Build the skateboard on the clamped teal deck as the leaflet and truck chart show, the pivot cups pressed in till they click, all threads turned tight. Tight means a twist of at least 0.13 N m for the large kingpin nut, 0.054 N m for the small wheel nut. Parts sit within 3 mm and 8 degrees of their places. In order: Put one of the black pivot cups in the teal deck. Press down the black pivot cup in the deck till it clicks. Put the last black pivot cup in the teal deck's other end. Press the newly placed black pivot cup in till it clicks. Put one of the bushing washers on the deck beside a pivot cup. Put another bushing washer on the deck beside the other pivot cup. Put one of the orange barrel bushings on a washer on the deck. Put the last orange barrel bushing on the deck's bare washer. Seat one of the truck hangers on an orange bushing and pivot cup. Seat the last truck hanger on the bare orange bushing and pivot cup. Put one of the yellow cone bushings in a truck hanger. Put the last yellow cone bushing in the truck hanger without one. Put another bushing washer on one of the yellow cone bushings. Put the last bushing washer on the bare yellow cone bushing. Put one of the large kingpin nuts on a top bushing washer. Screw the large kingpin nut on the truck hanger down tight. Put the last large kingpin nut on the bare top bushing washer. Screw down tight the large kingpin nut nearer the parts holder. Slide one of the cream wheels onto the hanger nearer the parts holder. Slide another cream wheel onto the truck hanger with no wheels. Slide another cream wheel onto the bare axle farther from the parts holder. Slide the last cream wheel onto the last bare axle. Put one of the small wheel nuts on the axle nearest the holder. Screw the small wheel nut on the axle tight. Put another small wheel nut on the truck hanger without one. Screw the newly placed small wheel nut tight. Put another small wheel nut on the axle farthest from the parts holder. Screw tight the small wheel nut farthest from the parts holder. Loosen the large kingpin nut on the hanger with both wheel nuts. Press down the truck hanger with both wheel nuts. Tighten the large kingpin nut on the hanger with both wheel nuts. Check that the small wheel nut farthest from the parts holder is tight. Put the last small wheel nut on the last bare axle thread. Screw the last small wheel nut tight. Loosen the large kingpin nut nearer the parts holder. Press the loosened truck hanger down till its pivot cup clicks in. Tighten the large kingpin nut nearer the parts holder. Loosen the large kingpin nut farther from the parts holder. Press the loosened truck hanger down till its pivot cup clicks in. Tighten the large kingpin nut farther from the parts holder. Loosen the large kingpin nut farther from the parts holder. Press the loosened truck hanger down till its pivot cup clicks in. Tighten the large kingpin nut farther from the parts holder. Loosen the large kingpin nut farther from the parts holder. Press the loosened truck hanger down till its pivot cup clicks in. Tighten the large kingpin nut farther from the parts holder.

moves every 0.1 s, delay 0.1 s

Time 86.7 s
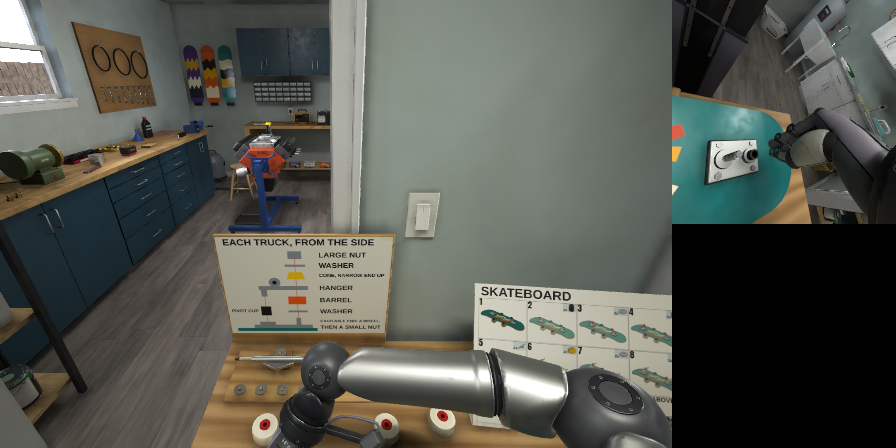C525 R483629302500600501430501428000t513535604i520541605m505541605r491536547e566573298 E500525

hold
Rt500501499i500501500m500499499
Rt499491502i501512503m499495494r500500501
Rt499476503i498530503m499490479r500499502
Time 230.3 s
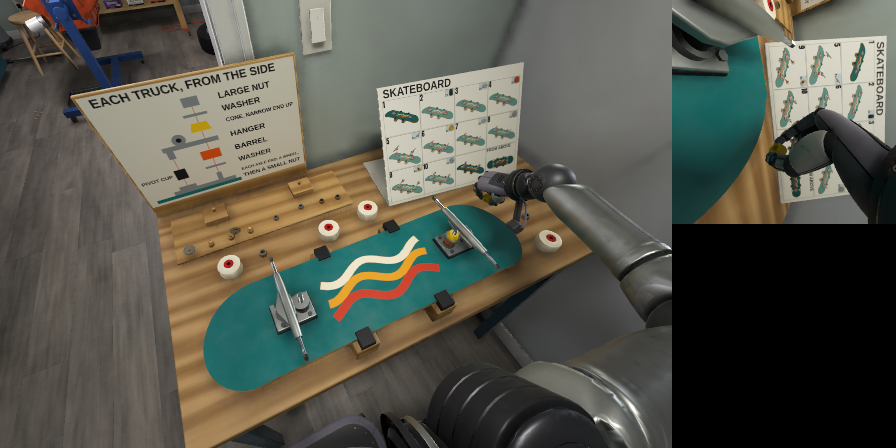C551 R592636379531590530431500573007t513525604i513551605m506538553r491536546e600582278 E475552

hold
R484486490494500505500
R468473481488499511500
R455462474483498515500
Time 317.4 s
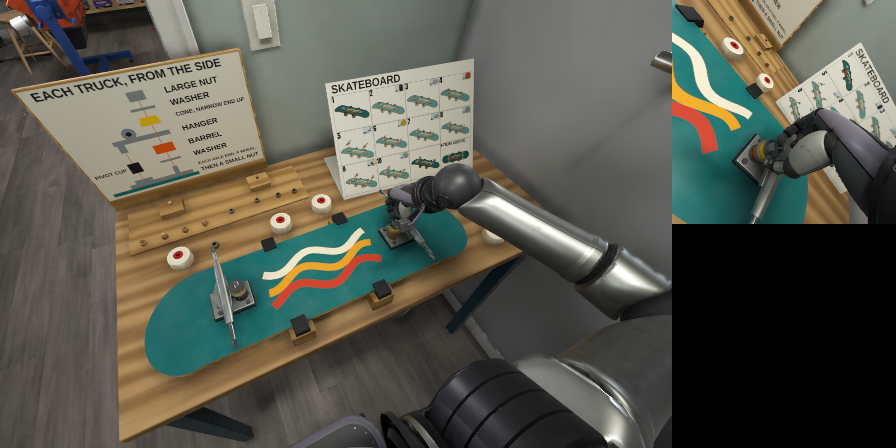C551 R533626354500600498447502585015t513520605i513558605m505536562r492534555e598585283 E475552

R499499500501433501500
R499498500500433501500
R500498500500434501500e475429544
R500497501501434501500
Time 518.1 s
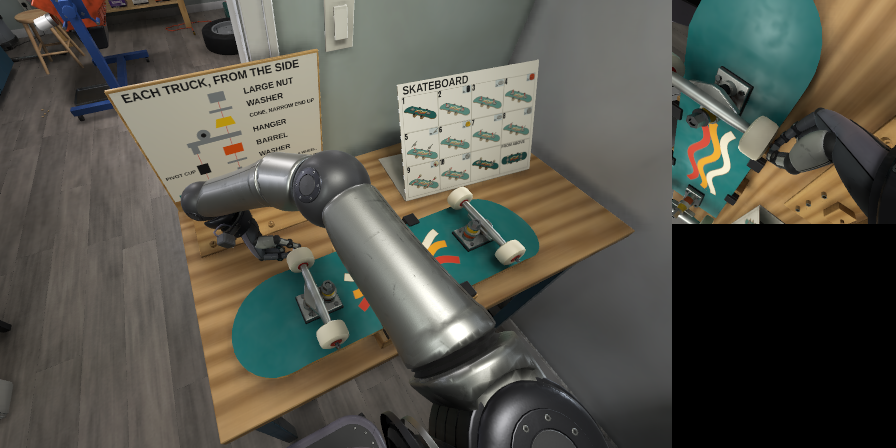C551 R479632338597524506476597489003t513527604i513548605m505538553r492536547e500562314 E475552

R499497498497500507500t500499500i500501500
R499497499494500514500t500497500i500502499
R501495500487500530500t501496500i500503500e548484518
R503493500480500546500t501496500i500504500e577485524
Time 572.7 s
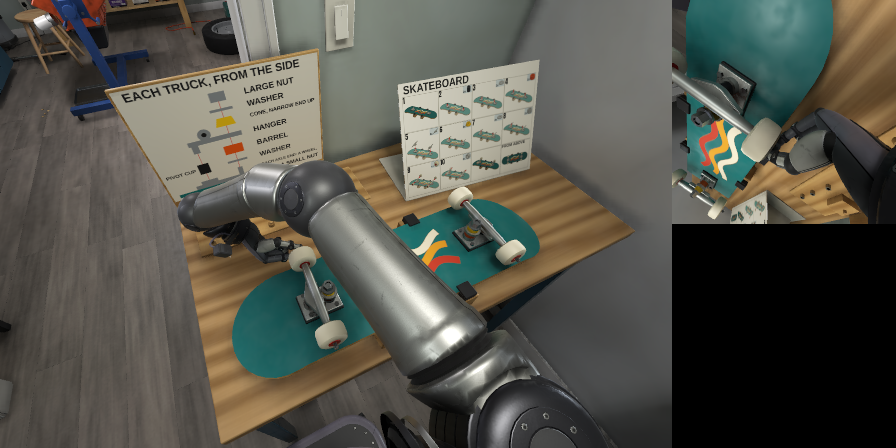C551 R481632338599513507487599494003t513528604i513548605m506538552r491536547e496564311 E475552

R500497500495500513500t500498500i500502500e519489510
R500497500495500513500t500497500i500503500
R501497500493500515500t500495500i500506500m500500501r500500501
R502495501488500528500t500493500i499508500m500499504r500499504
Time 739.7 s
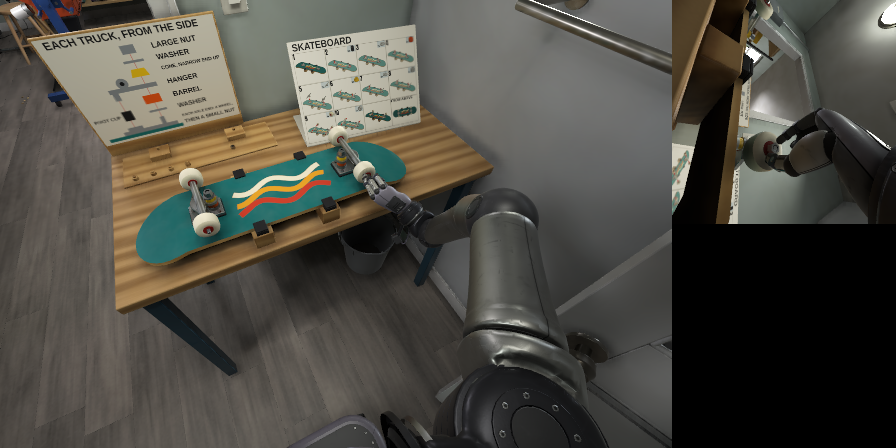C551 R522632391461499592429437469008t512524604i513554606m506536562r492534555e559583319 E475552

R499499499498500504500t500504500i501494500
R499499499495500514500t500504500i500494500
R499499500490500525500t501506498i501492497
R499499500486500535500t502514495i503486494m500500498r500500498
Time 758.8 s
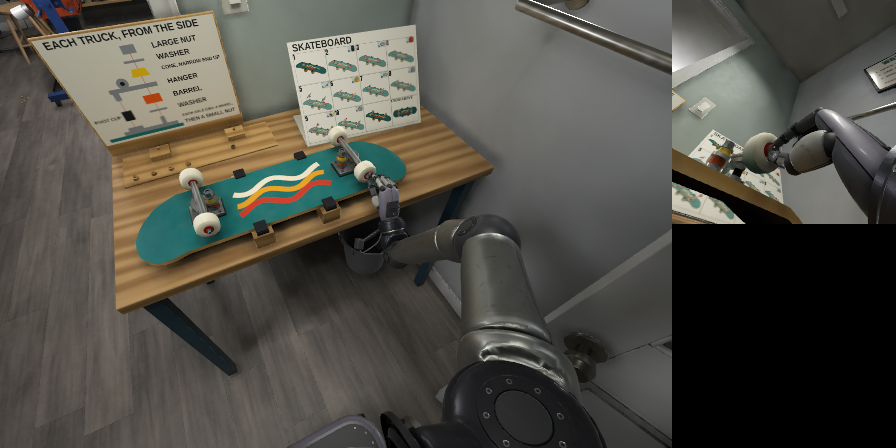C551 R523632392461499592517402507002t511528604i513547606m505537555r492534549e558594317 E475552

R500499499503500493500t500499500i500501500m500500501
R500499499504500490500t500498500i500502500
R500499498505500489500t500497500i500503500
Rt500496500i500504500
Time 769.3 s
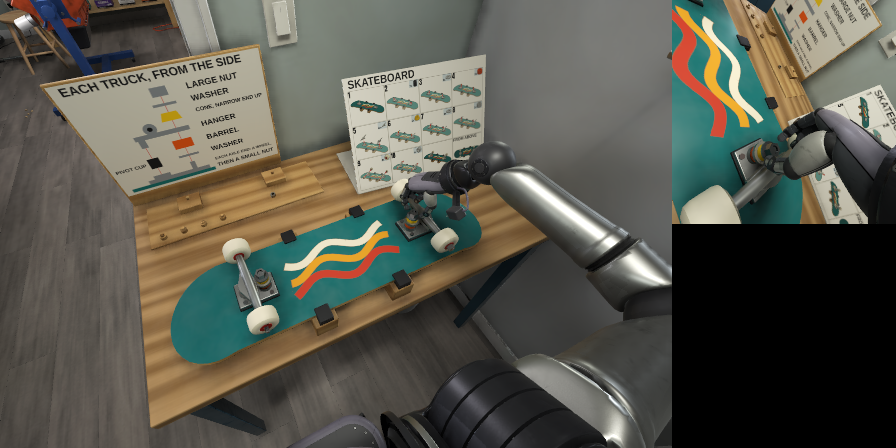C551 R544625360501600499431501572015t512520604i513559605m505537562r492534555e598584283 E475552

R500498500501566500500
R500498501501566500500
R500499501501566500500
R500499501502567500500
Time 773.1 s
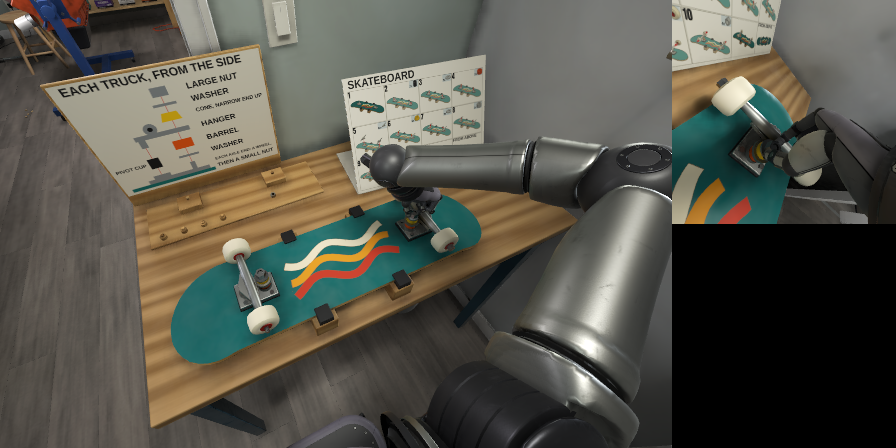C551 R545627360500600500592500539005t517525604i513549605m506537554r492534549e577555307 E475552

hold
hold
R498499500501495500500
R498499500501491500500t496532484r500501499
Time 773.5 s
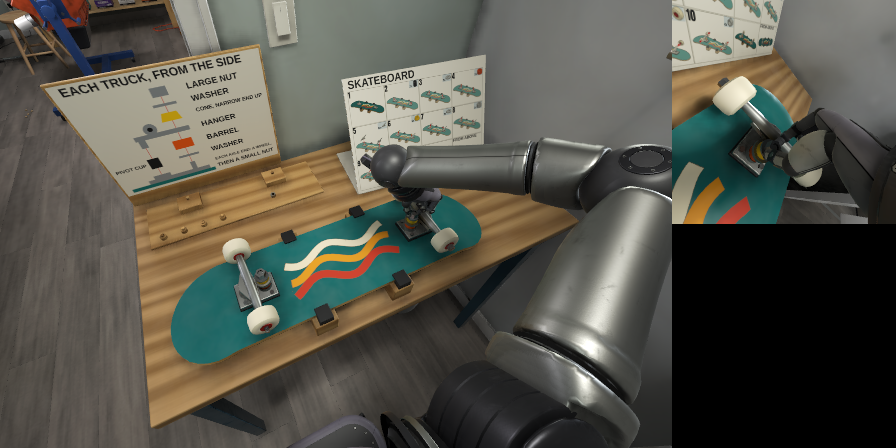C551 R545627360500600500592500540006t517525604i513549605m506538553r491535548e578555307 E475552

R498499500500491500500
R499499500500494500500
hold
hold
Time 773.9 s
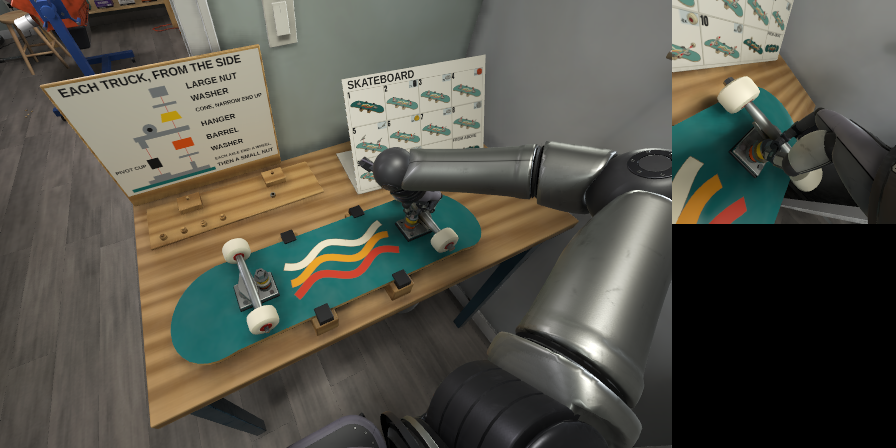C551 R545627360500600500588500547006t518525604i513549605m506538553r491536547e579555306 E475552

Rt494532484
hold
R498499500500497500500e504505498
R498499500500492500500
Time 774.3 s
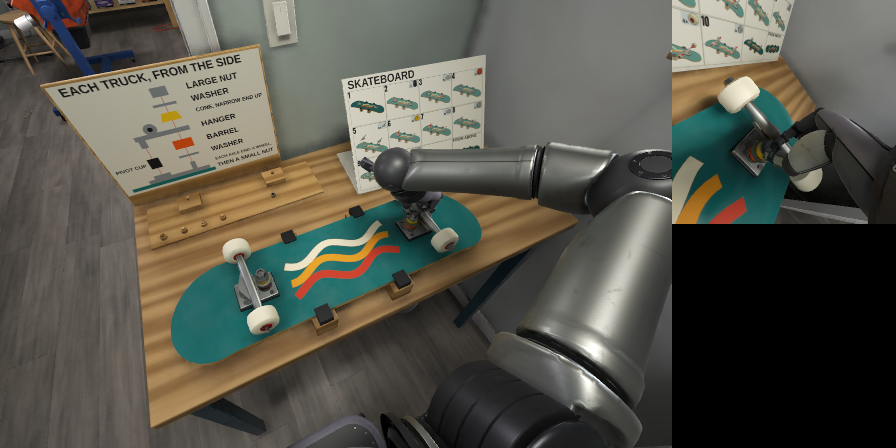C551 R545627360500600500588500548006t518525604i513549605m506538553r491536547e579555306 E475552

R498499500500490500500
Rt493532484i507467479
hold
R497499502
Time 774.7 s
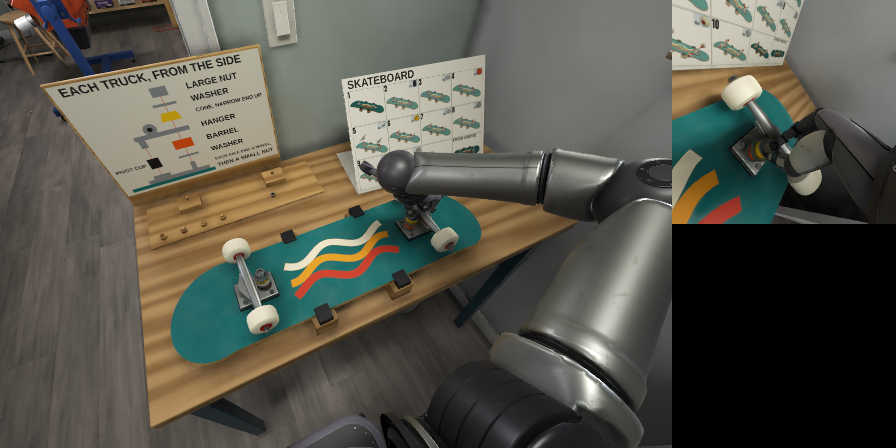C551 R545627360501600500584500554000t507532602i514547604m506538553r491536547e581557305 E475552

Rt509515493i506472482
Rt509509496
hold
Rt508510495i506473483
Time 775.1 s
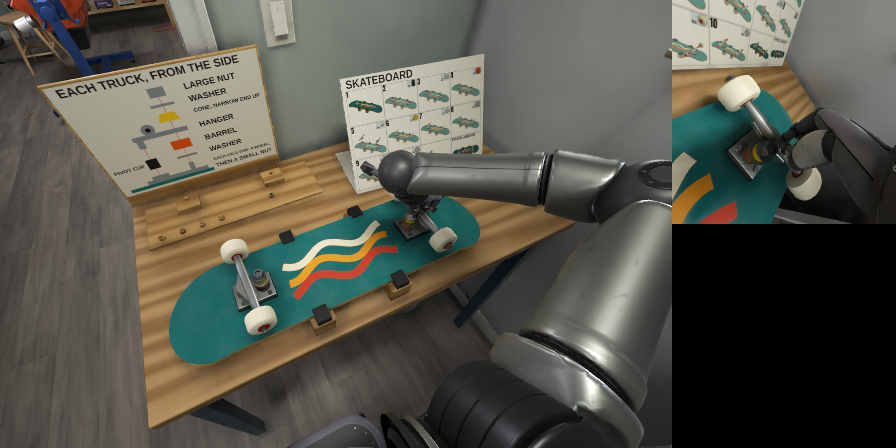C551 R545627360501600500584500555000t508548596i515542603m506539552r491536547e581557304 E475552

Ri506473482
hold
Rt508510494
Rt507505496i505478487m500499501r500500501
Rt505490503i502495497m500499503r500499504
Rt502476506i500513502m500499505
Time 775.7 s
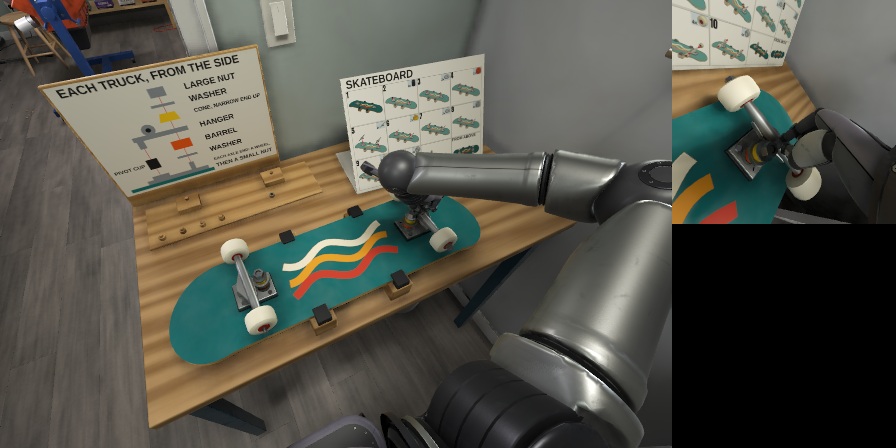C551 R545627360501600500584500555000t507548596i514542604m506539553r491536547e580557304 E475552

Rt503473507i499517503m500498508r501498506
Rt502475506i499516502r500499506
Rt506478505i499511500m499500505
Rt504490502i499502499m499500502
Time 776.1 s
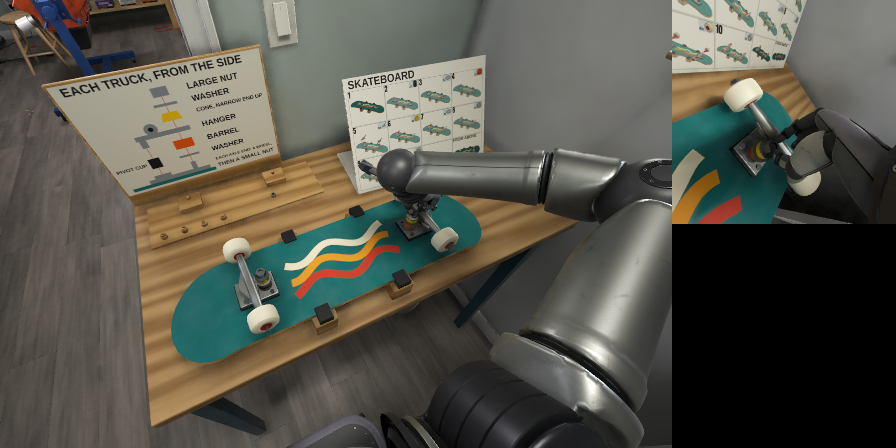C551 R544626360500600500583500556009t509526602i514558607m506536560r492534553e582557305 E475552

Rt502498501i499499499
Rt501503501i499499500
Ri499499500
hold
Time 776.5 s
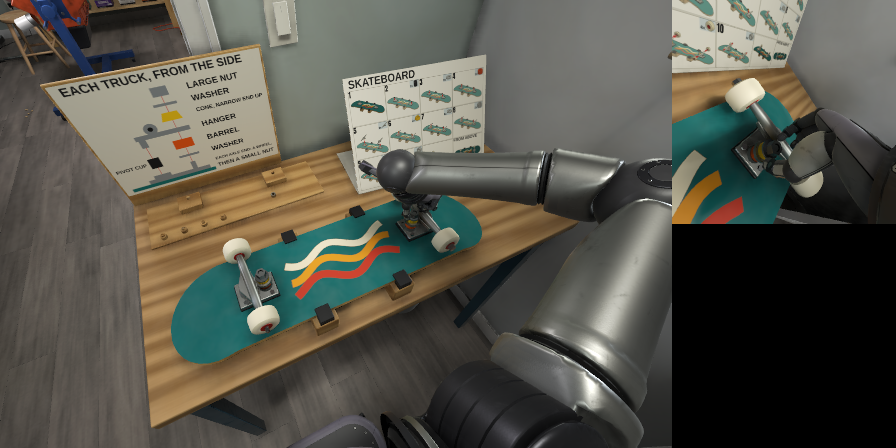C551 R544627360500600500583500555018t512517604i513559606m505536562r491534556e582557304 E475552

Ri499499500
Ri499500500
hold
hold
R500499499500498500500
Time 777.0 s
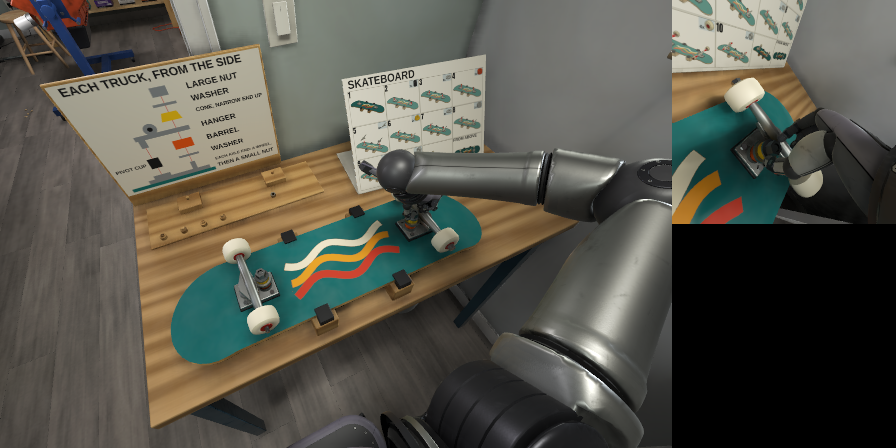C551 R544627360500600500583500555015t513519604i512558606m505536562r491534556e582557304 E475552

R500499499500499500500
R500499499500514500500
R500499500500534500500
R499499500500549500500
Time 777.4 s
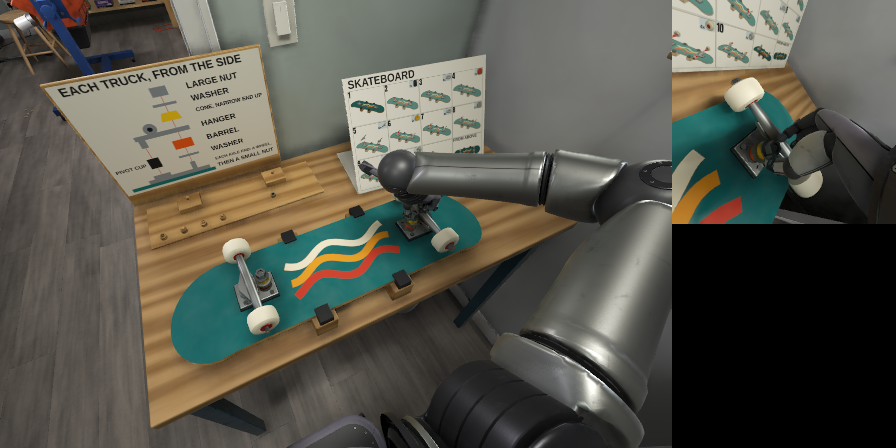C551 R545627360500600500584500554015t513519604i512558606m505536562r491534556e581557304 E475552

R498499500500552499500
R498499499500538499500i500501499
R498499499500521500500
Ri500501500
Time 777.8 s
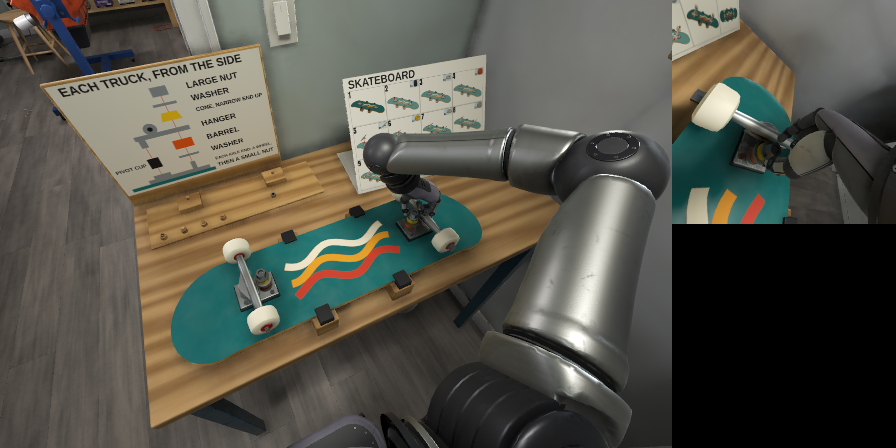C551 R545627360500600500600500503016t513519604i512559605m505536562r491534556e571554311 E475552

hold
Ri500500501
hold
Rt500505500i500495500
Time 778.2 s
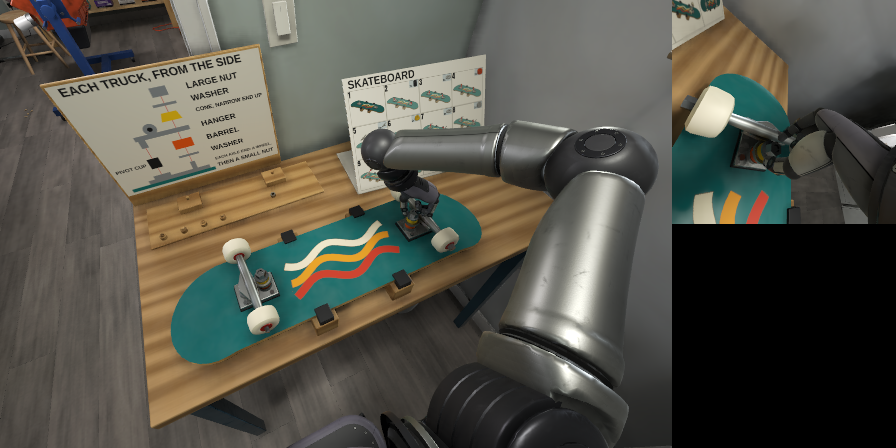C551 R544627360500600500600500496016t513520604i512560605m505536562r491534556e569553312 E475552

R500499499500499500500i500494500
R500500498500498500500i500494500e504504499
Rt500504500i500494500
R499500499500498499500t500499500i501494500
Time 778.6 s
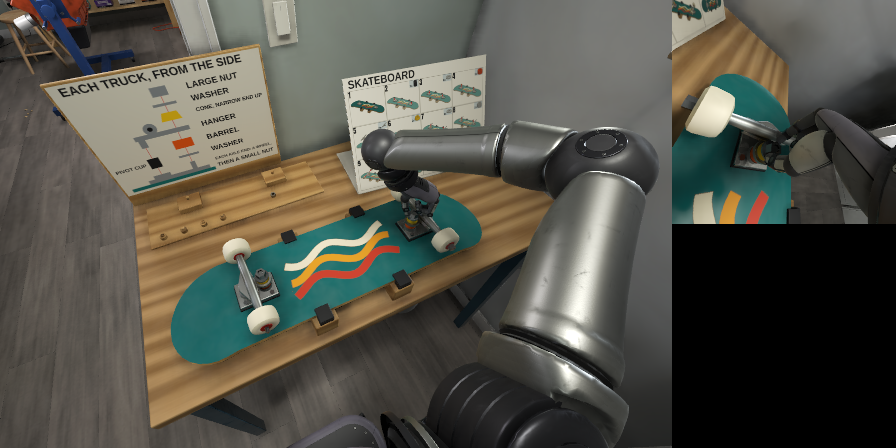C551 R545627360500600500600500497010t513523604i513555606m505536562r491534556e570554312 E475552

R499499499500498499500i501493500
R499499499500493500500
R499499499500486500500t501514496i502486494m500500499r500500499
R499499499500478500500t503527490i505474486m501500498r500500497
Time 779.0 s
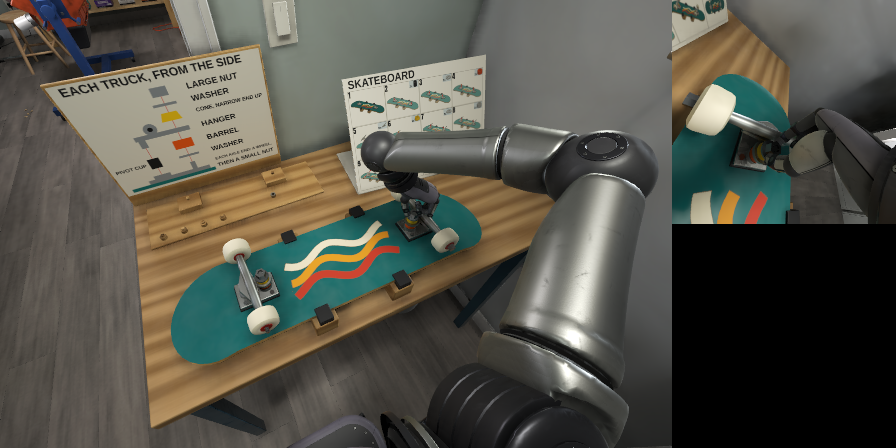C551 R545627360500600500600500500008t513522605i513550607m505536562r491534556e570554312 E475552

R499499499500472500500t504536483i507467478m501500497
R498499500501474500500i507468480
R499499500501483500500m500500497r500500498
Ri507468479r500500498
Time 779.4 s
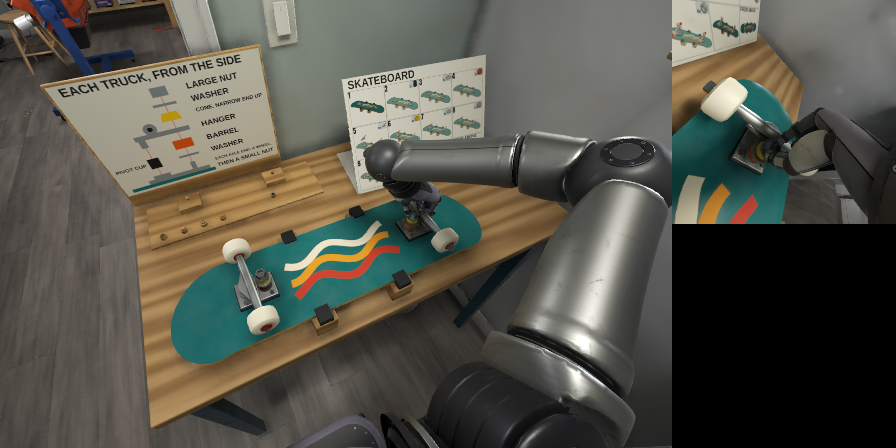C551 R545627360500600500596500527005t516526604i513548605m506536559r491534553e575554309 E475552

R498499501500497500500t499533483i507468480m500500497r500500498
hold
Rt498533483m500500497r500501498
hold
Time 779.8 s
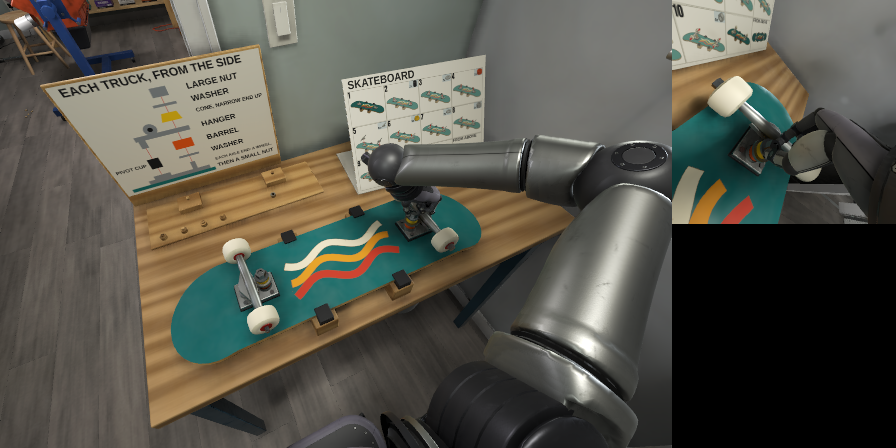C551 R545627360500600500594500534004t518526604i513549605m506537556r491534551e576555308 E475552

R499499501500495500500
R499499501500491500500t497533483i507467479m500501498r500501498
hold
R499499501501495500500
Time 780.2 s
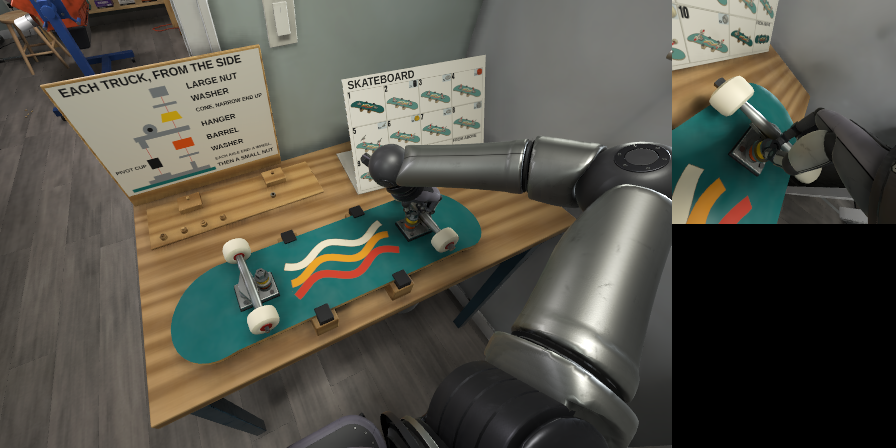C551 R545627360500600499592500538004t518526604i513549605m506537554r491535549e577555308 E475552

hold
Rt495533483r500501499
hold
hold
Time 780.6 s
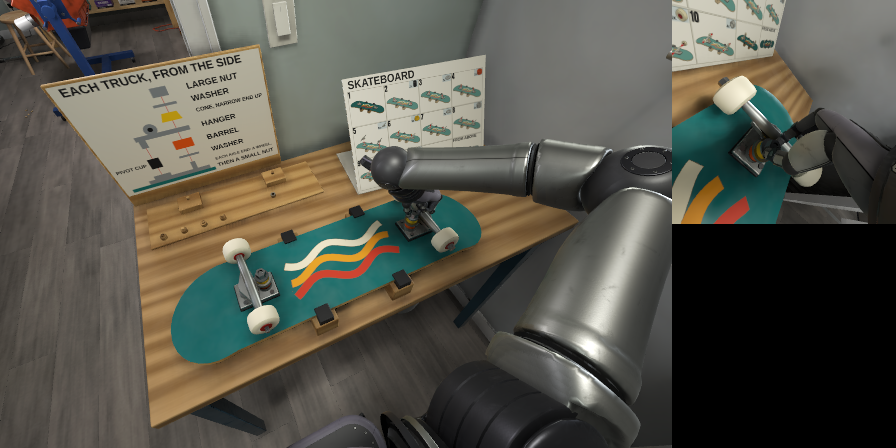C551 R545627360500600500591500542005t518526604i513549605m506538553r491536548e578555307 E475552

R499499501500495500500
R499499501500491500500e508506495
R498499501500491500500t494533483
hold
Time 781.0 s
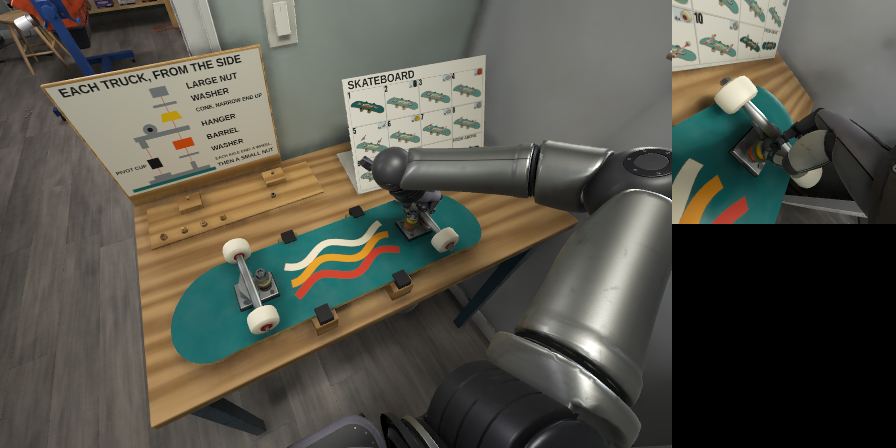C551 R545627360500600500589500546005t518526604i513549605m506538553r491537547e579555306 E475552

hold
hold
R498499501500495500500t492533483i507466478
R499499501500491500500
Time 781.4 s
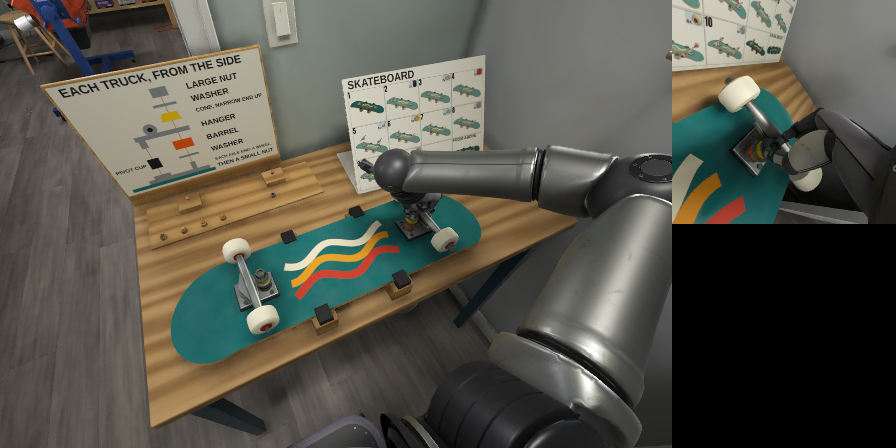C551 R545627360500600500587500550005t519526604i513549605m506538553r491537547e580556306 E475552

R499499501500491500500
hold
R498499501501497500500t491533483
hold
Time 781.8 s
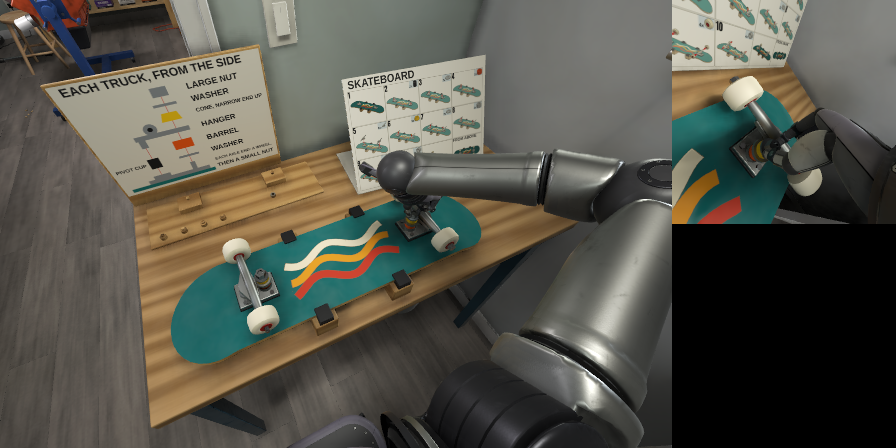C551 R545627360501600499583500556005t518526604i513549605m506538553r491537547e582557304 E475552

hold
hold
R499499501500495501500t491533483
R499499500500491500500
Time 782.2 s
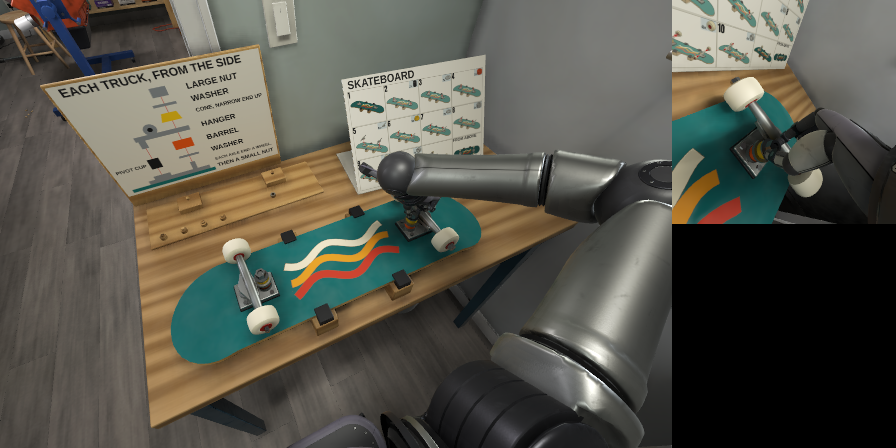C551 R544627360501600500582499557005t516526604i513549605m506538553r491537547e582557304 E475552

R499499499500491500500
Rt504530485i505467479
Rt513528488i505471481
Rt518524490
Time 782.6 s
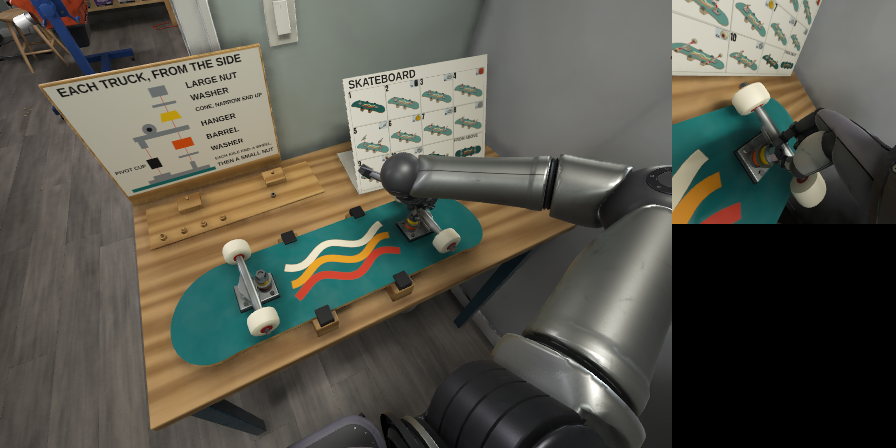C552 R544627361500600501577499564000t495533599i516544604m506538553r491537547e584558301 E475552

R500498491t516513495i505473482
Rt510508496i505475483
hold
hold
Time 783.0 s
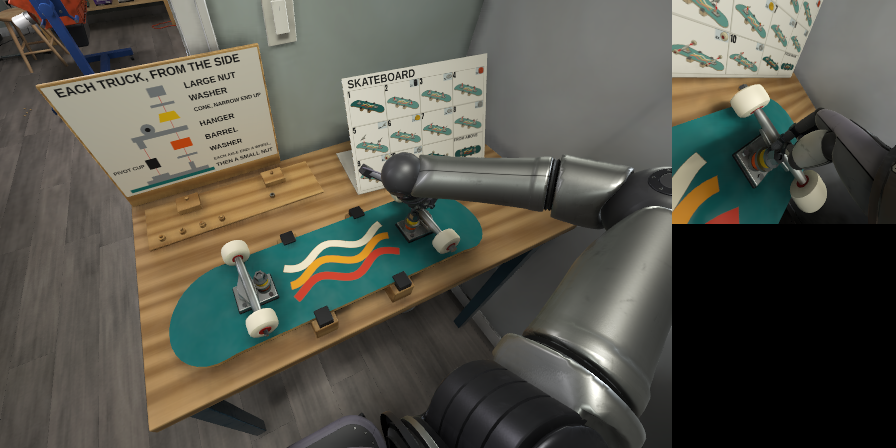C552 R544627361500600501577499564000t508549595i516539603m506539553r491537547e584558300 E475552

R499497489498481500500
R499497489498462500500t506505498i504478485
R499497489499447500500t507503499i504480487
R499498489499442500500t506498502i502486492m500500498r500501498
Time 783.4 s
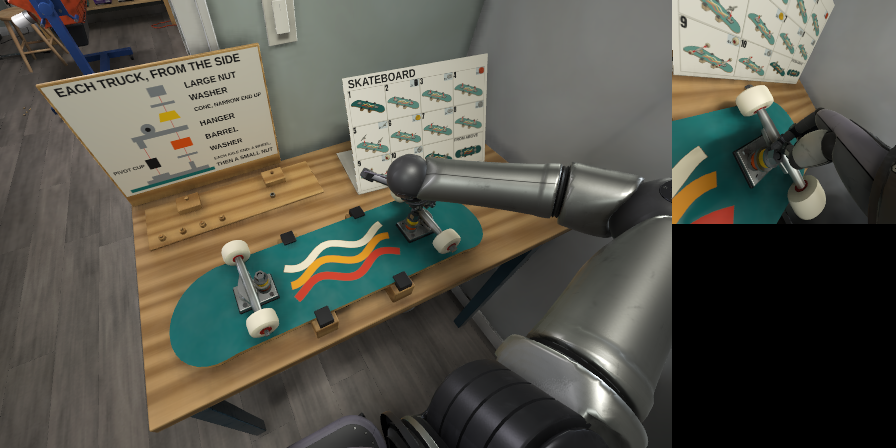C552 R545627361500600501565500576000t508549595i515539603m506539553r491537547e588561297 E475552

R499498490500440499500t504490506i501493496
R499499491500440499500t504483508i500500499
R500499492501440500500t504482508i500499499m500499500r500499501
R500500494500440500500t504491505i501488495m500499503r500499503
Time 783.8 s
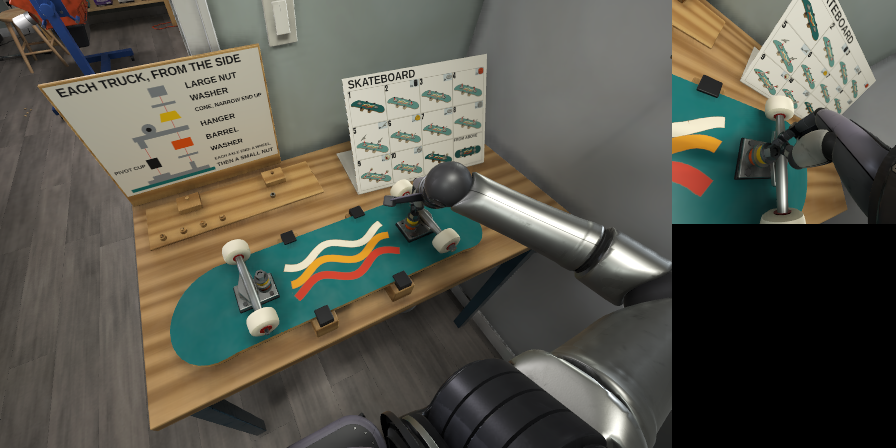C552 R544627361500600500504500600000t508547597i516546605m506539551r491537545e597583283 E475552

R499501495500440500500t505499501i503478490
R499502495500440500500t506502499i503475488m500499502r500500501
R499502495500440501500t506503499i503474488
R500501494499440501500m500500499
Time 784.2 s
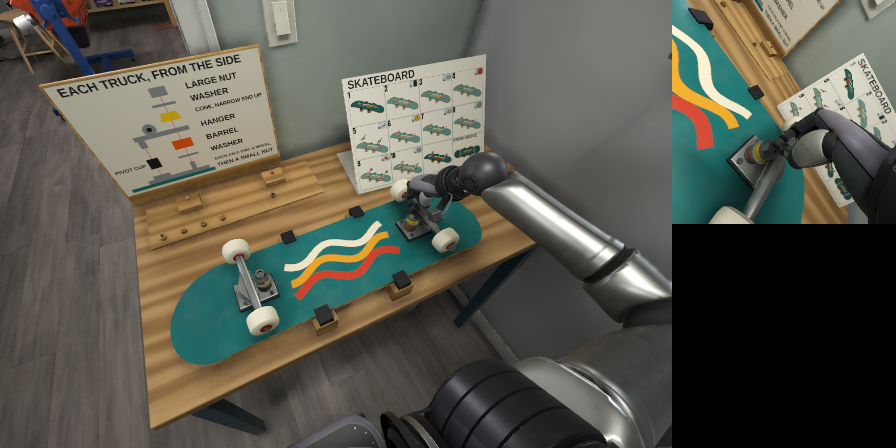C551 R544627361501600500440500580000t507546597i513548606m506538554r491536548e598586280 E475552

R501501494499440500500r500500499
R503501494499441500500
R506501496500441500500
R506500498500441500500i504478489
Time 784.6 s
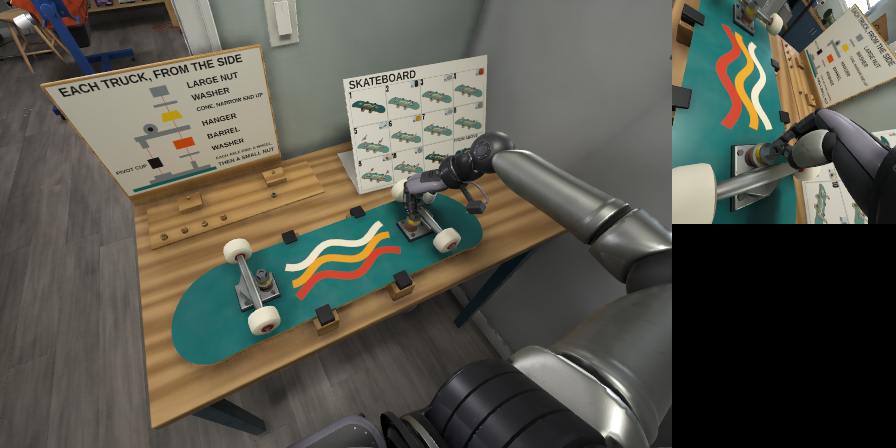C551 R544627360501600500403501523000t507546597i514545605m506538553r491536547e596573290 E475552

R505500500500441501500
R504501501500440501500
R504501501500440501500
R503501502500443500500
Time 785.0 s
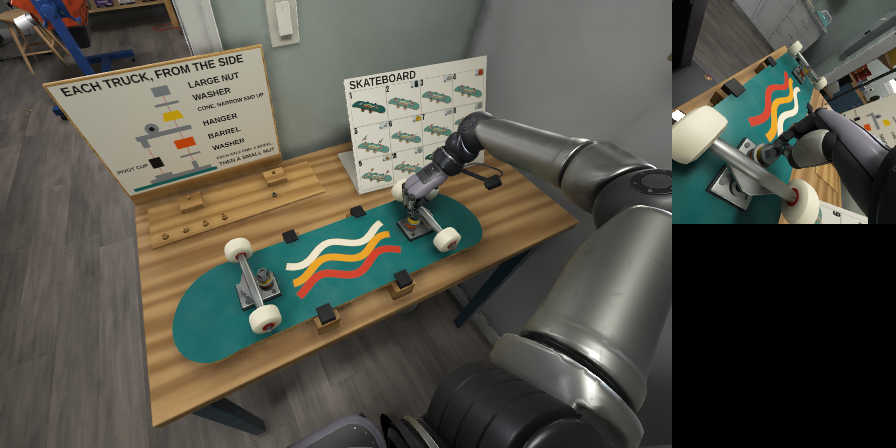C551 R544626360500600500410500457000t507547597i514546606m506538553r491536547e582559306 E475552

R503501502499460500500
R502501503499478500500
hold
hold
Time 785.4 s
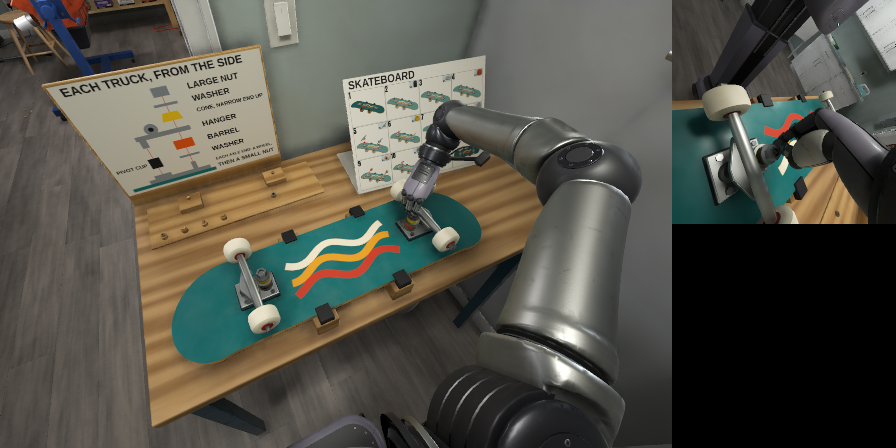C551 R544626360499600499442499418000t507546597i514545605m506538553r491536547e570559314 E475552

hold
hold
R501501504501499499500t507500500i503481490m500499501r500500501
R501502504501501499500t505490504i501493496m500499504r500499504
R502501504501518499500t504479506i499508499m500499507r500498506
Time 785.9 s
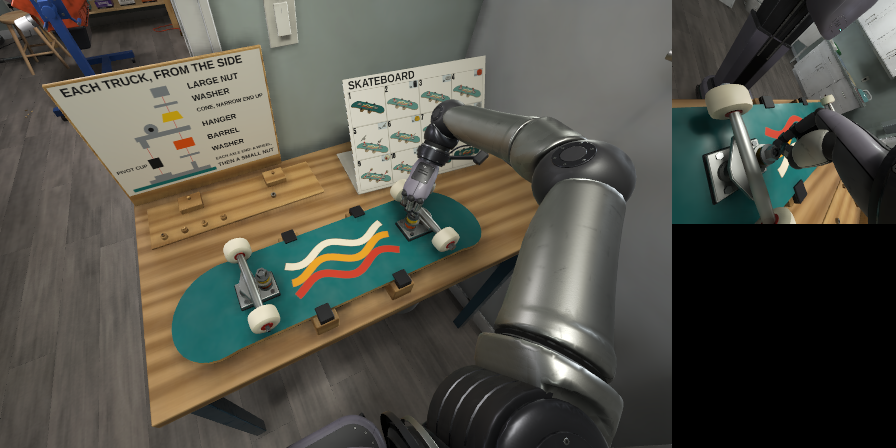C551 R544626360499600499444499417000t508546597i514545605m506538553r491536547e569559315 E475552

R502501504500540499500t503475507i498513500m500499508r500499506
R503500503500558500500t503471508i498513500r500499505e544504469
R503502501499566500500t504469507i498508500
R502503500499568500500t504472505i499503500m499500502e554522451
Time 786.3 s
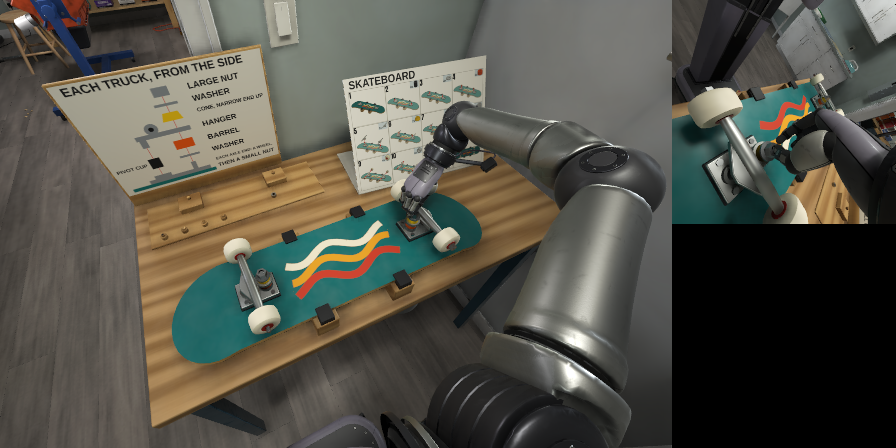C551 R544626361500600501420501440000t511536600i513556605m506537561r491535554e577558309 E475552

R502504499499568500500t505469505
R502505499499566501500t505467504e545568445
R498504499500566502500t503481502e531578449
R495498501502566502500t498506500i500499500e518566456
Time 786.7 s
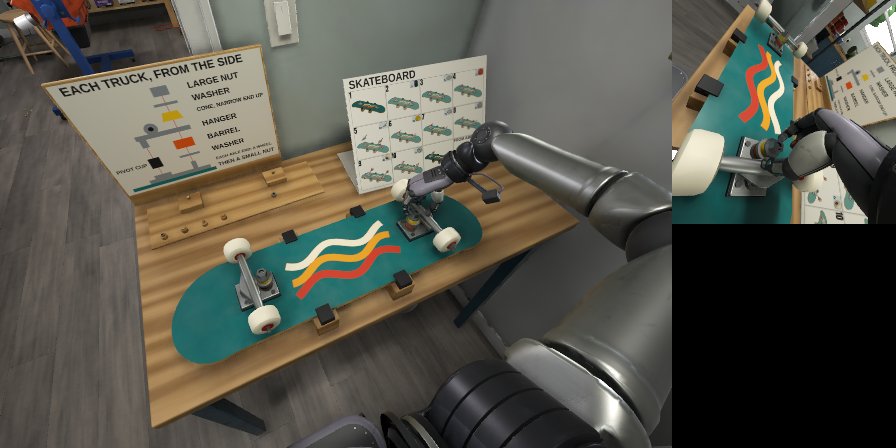C551 R546627360502600499401502512025t515510605i512559605m505536562r491534555e594569293 E475552

R497497501502567500500t497514500e510545465
R500497501502568500500t497514499
R501498501501568500500t499508499
R500498501501568501500
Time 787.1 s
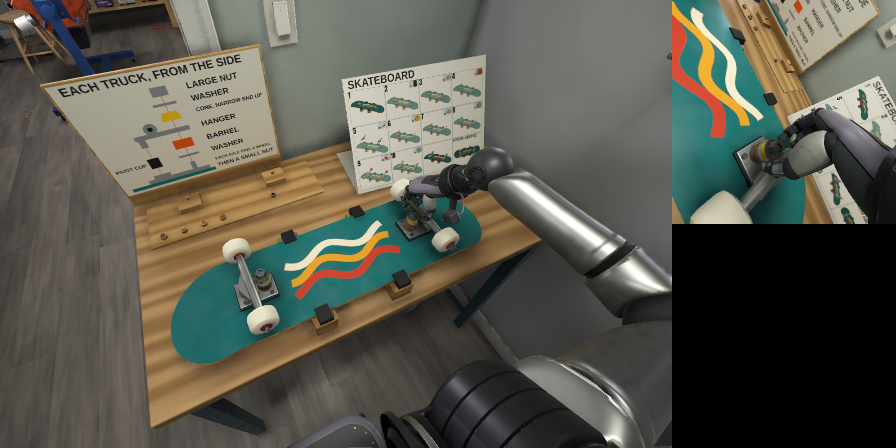C551 R544627360501600499436501577019t513517605i512559605m505536563r491534555e598587281 E475552

R499499501501568501500
R499499501501568500500
R499499501501568500500
R500498501501568499500e465424553
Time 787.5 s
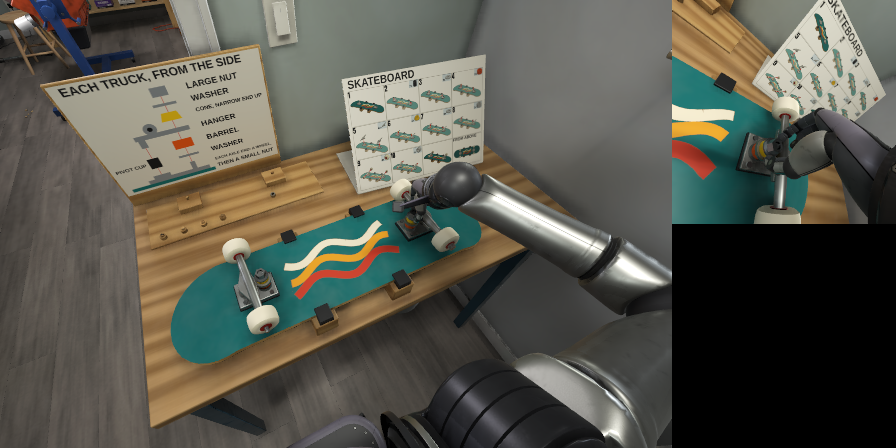C551 R544627360500600498508502600015t513520604i512559605m505536563r491534555e597581285 E475552

R501498500502568499500
R501498500502568499500
R499498500501565499500
R498498500501548499500
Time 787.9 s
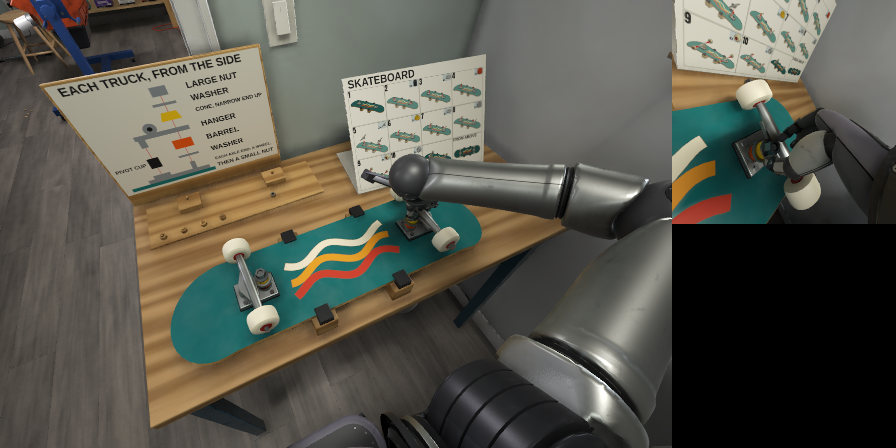C551 R545626360500600499576501566015t513520604i512559605m505536563r491534555e585558301 E475552

R497499499500527499500
hold
hold
hold
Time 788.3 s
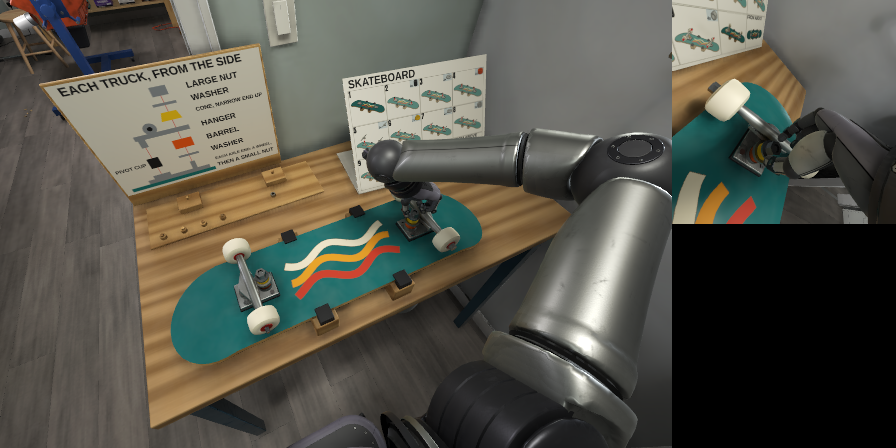C551 R545626360501600500596500529015t513520604i512559605m505536563r491534555e575552308 E475552

hold
R500500500t500503500i500496500
R500500501500499500500
R500500500500498500500t500504500i500496500
Rt500504500i500496500
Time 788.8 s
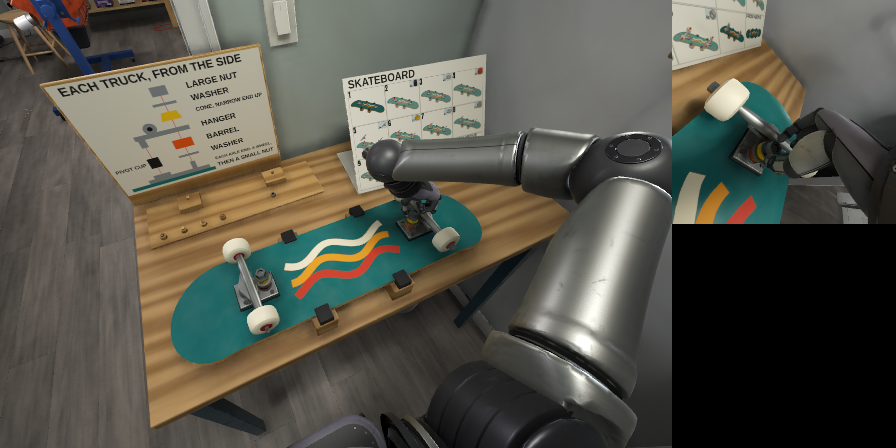C551 R545626360500600500596500529012t513522604i513557605m505536563r491534555e574553309 E475552

R500499499500498500500t500499500i500496500
R500499500500495500500i500495500
R500499500500481500500i501495500
R500499500500465501500i501495500e529513480
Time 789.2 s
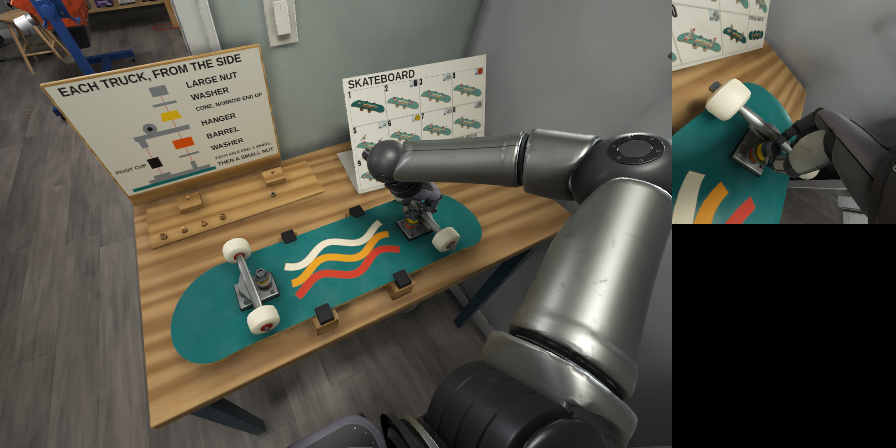C551 R545626360500600500595500531011t513522605i513553605m505536563r491534555e575553308 E475552

R499499499500451501500t500505499i500497499
R499499498501444500500t501511498i501491497m500500498r500500499
R498499498501440500500t501517495i502486494m501500497r500500497
R497499499501439500500t501517495i503485494
